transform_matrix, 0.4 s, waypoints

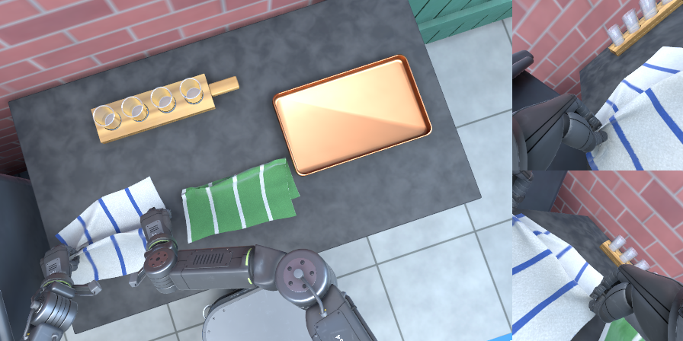R 555 73 53, 3 1 -100, 100 3 3, 0, tips 13 36 102, 17 46 106, 4 48 104, -11 41 103, -23 43 92. L 568 284 48, 1 -1 -100, -100 -5 -1, 0, tips 13 -33 104, 14 -45 106, 3 -44 105, -11 -39 103, -23 -40 92. Base. Camera 494 -160 1125, 8 -3 -100, -41 -91 0
right matrix: -0.030 0.999 0.027 0.555 1.000 0.030 0.007 0.073 0.006 0.027 -1.000 0.053; gripper: 0.000; thumb: 0.013 0.036 0.102; index: 0.017 0.046 0.106; middle: 0.004 0.048 0.104; ring: -0.011 0.041 0.103; little: -0.023 0.043 0.092
left matrix: 0.046 -0.999 0.012 0.568 -0.999 -0.046 -0.006 0.284 0.007 -0.012 -1.000 0.048; gripper: 0.000; thumb: 0.013 -0.033 0.104; index: 0.014 -0.045 0.106; middle: 0.003 -0.044 0.105; ring: -0.011 -0.039 0.103; little: -0.023 -0.040 0.092
base: 0.000 0.000 0.000

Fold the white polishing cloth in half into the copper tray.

right matrix: -0.030 1.000 0.008 0.555 1.000 0.030 0.006 0.072 0.005 0.008 -1.000 0.120; thumb: 0.014 0.043 0.100; index: 0.017 0.035 0.102; middle: 0.004 0.046 0.103; little: -0.023 0.043 0.091
left matrix: 0.047 -0.999 0.003 0.568 -0.999 -0.047 -0.003 0.283 0.003 -0.003 -1.000 0.118; thumb: 0.015 -0.052 0.095; index: 0.017 -0.029 0.099; middle: 0.004 -0.038 0.102; ring: -0.011 -0.039 0.102
